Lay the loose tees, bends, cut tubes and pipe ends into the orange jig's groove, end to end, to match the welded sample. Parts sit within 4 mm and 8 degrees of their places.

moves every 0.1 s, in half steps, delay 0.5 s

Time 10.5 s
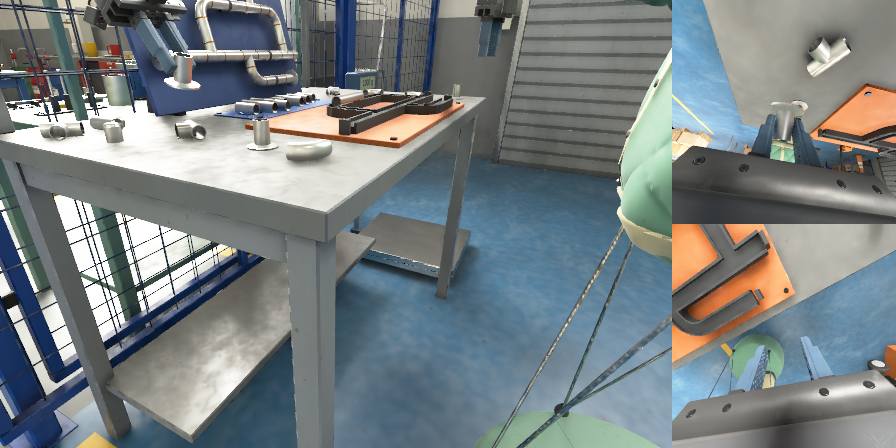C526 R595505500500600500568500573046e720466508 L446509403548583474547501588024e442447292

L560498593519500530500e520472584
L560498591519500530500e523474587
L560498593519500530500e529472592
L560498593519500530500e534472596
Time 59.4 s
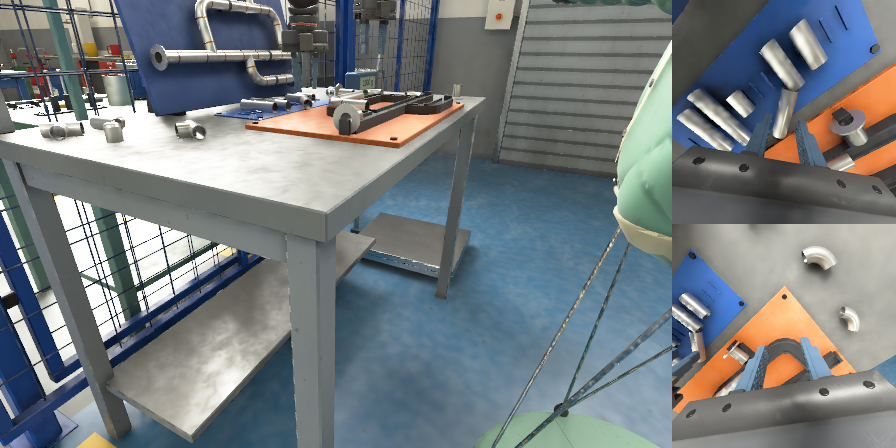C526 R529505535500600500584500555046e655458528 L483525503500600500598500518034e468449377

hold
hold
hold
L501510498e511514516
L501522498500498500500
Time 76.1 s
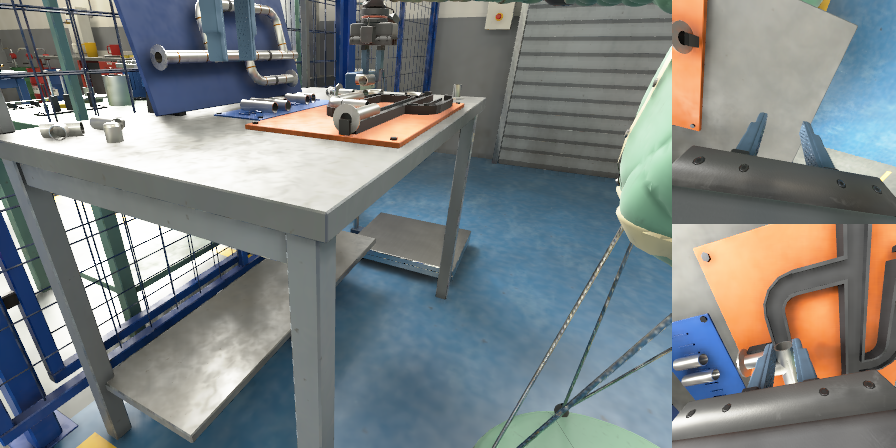C526 R526521509500600500588500453024e651460528 L471505374500600500461500408046e449453249

R496510495
R501514498
R499514498
hold
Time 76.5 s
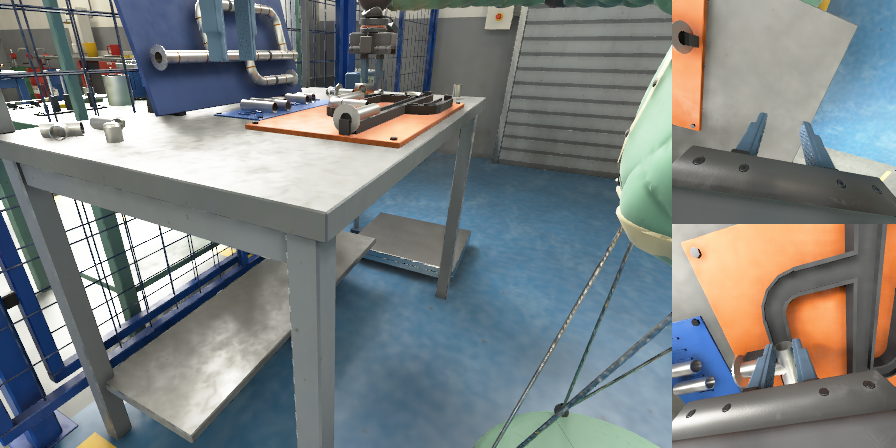C526 R525526509500600500588500453024e650461528 L471505374500600500461500408046e449453249

R499500498
hold
hold
R501498498500500500510
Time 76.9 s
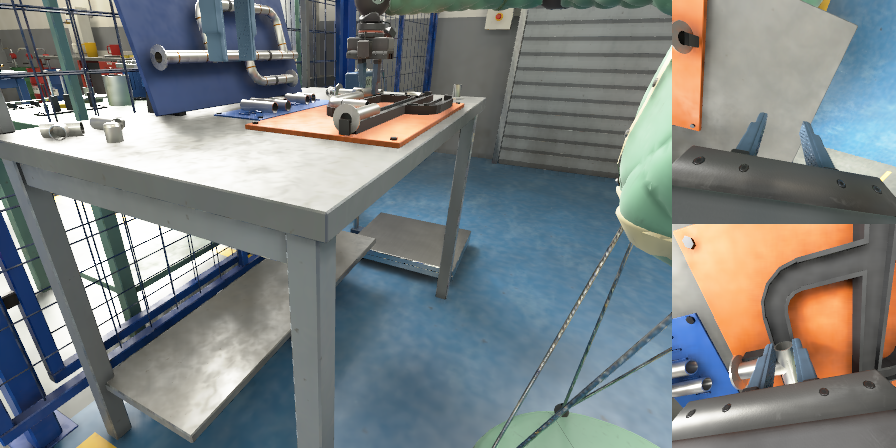C526 R524529508500600500588500453024e649462528 L471505374500600500461500408046e449453249

hold
hold
hold
R502484499
R502460499
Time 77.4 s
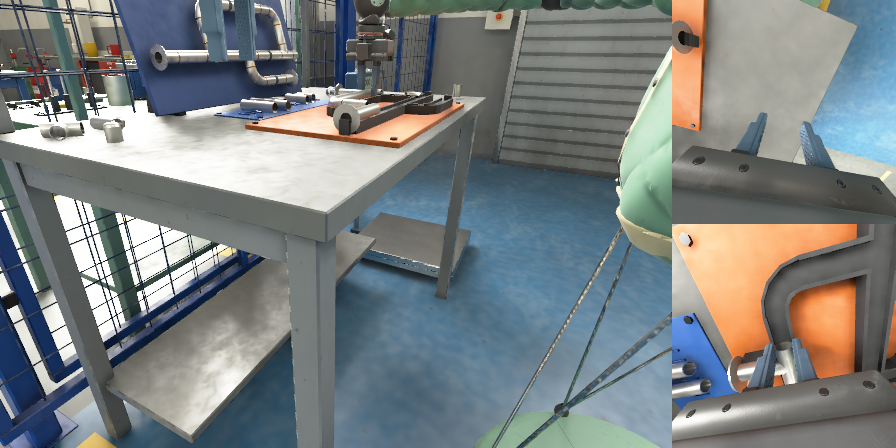C526 R524529508500600500588500453024e648462528 L471505374500600500461500408046e449453249

R509432504504494499500
R523410514509482495500
R544410531517470493512e524464495
R570430548522456491500e550472494
R586458560527450492500e571488492
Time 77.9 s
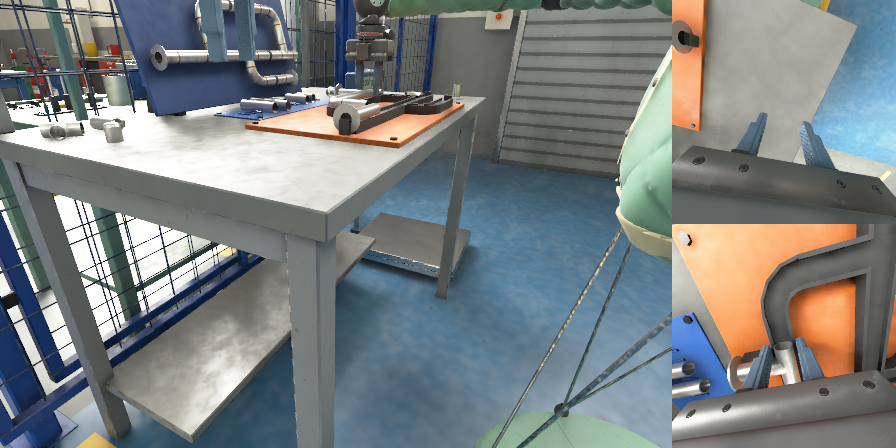C526 R524529508500600500588500453034e648462528 L471505374500600500461500408046e449453249

R595476568529446494500e586502489
R597488568530448495500
R594496566529450500500
R594498566530450502500
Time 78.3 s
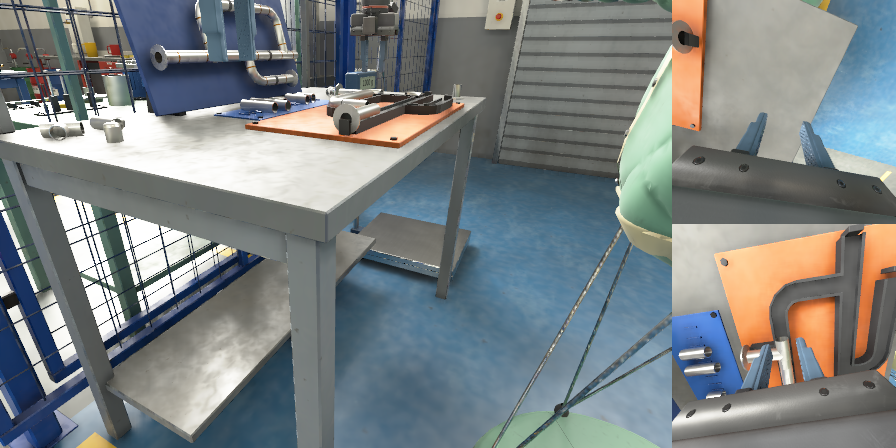C526 R528513511502600507593500464034e652456527 L471505374500600500461500408046e449453249

R592496565528450504500
R591496563527450507500
R589496562526450511500
R589498562525450514500
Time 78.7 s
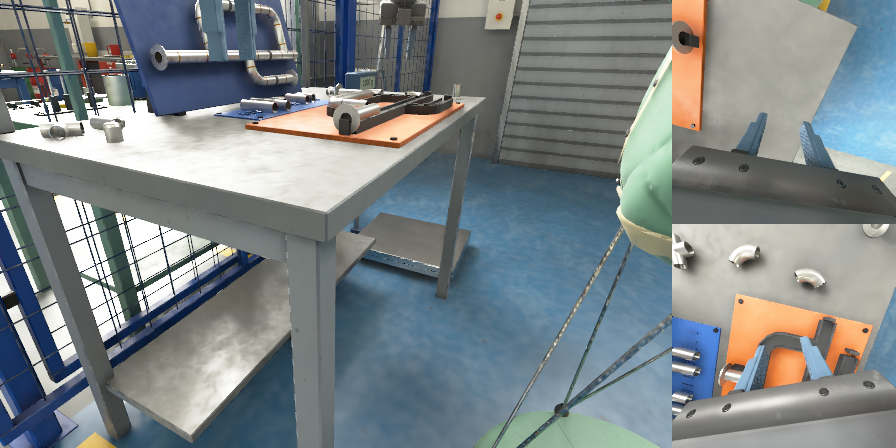C526 R549507527498596530600500506046e679457524 L472505374500600500461500408046e449453249

R586498558523452514500
R586500560523452516500
R584504561522452519500e605546415
R584516559518454520500e592546417
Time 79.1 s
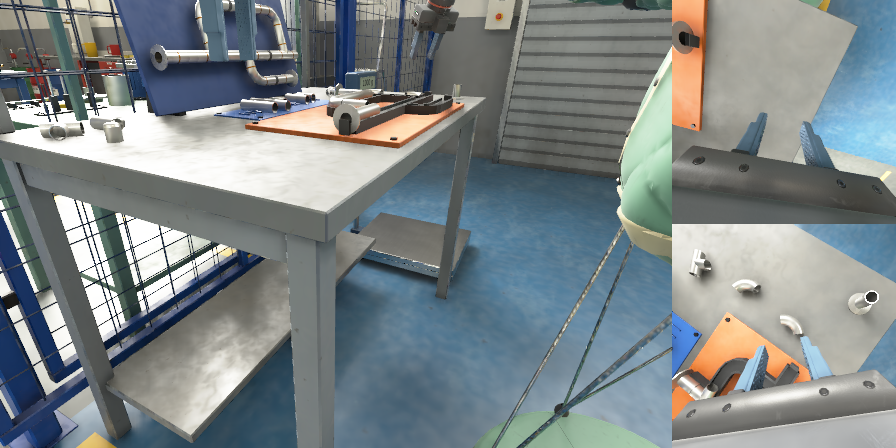C526 R568507542480588544591500542046e709467514 L472505374500600500461500408046e449453249

R576530553514456519500
R560540541511466516500
R538550524507480510500
R515536508
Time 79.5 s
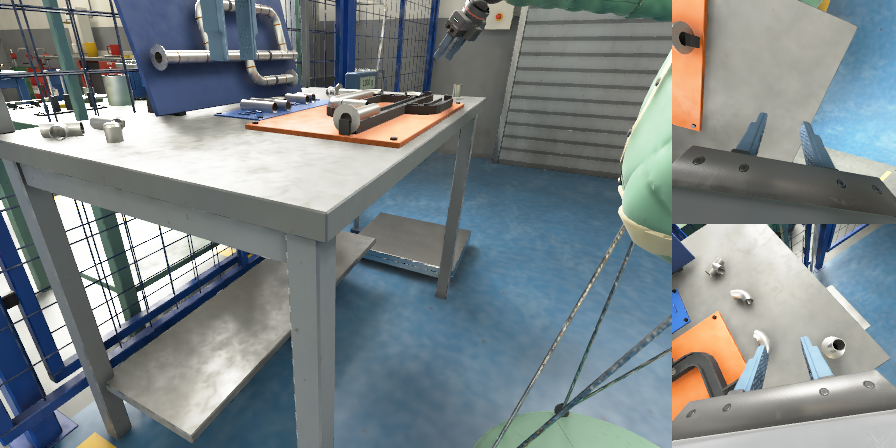C526 R583507554458578546574500567046e730474502 L472505374500600500461500408046e449453249

R504518501502498501500
hold
R501496498
hold
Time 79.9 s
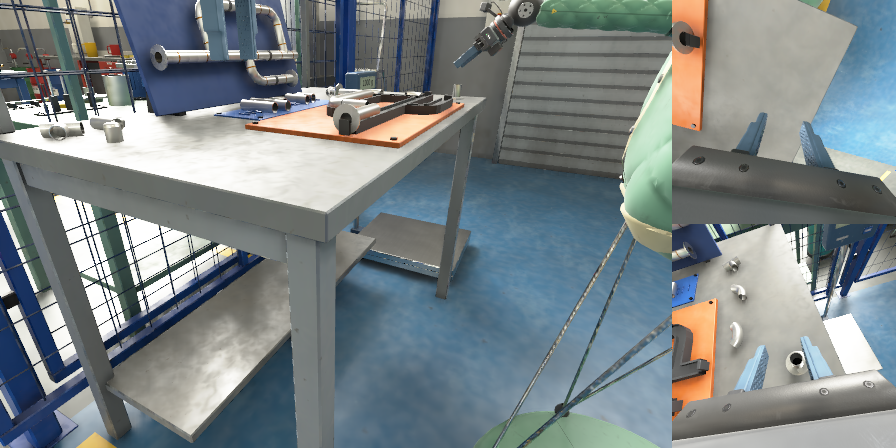C526 R599514566435566537550500587046e746482487 L472505374500600500461500408046e449453249

R501506496
R498524492
R498540492
R498546494e494502508
